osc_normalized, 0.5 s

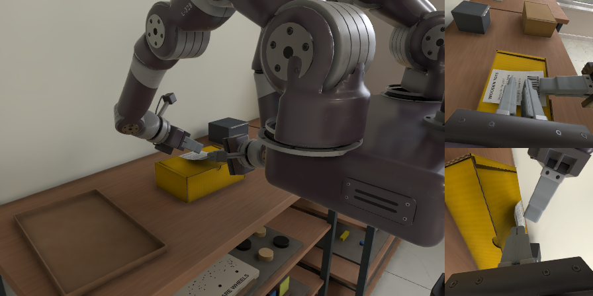R 475 -16 97, 95 1 -31, 31 1 95, 0. L 529 7 115, 1 -85 -53, -100 0 -1, 14. Base. Camera -161 549 428, 69 -64 -34, -68 -73 0

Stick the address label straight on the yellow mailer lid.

[-0.026, 0.003, 0.012, 0.011, 0.001, -0.002, 0.66, -0.014, -0.038, -0.164, -0.008, -0.008, -0.004, 0.71, 0.000, 0.000, 0.000]
